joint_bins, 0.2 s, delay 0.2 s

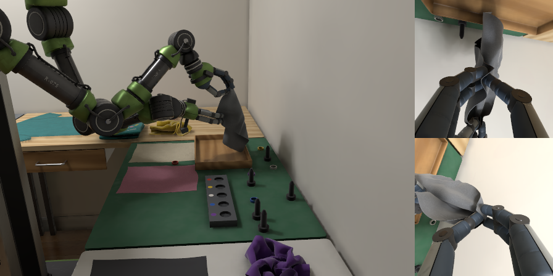R joints -27 38 95 -11 -109 -13, 718 82 267, 80 38 -46, 29 42 86, 0, tips 0 -8 145, 12 3 147, -12 4 146. L joints -32 16 94 -75 -89 -33, 682 82 156, 93 18 -32, -19 98 0, 0, tips 0 5 146, 12 -3 147, -12 -3 147. Torso joints 554. Base. Camera 589 -1149 509, 4 94 -33, 100 -5 -2

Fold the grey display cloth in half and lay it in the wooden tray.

132 128 128 147 126 151 0 128 128 128 128 128 128 128 128 128 132 121 138 134 140 120 0 128 128 128 128 128 128 128 128 128 128 128 128 128
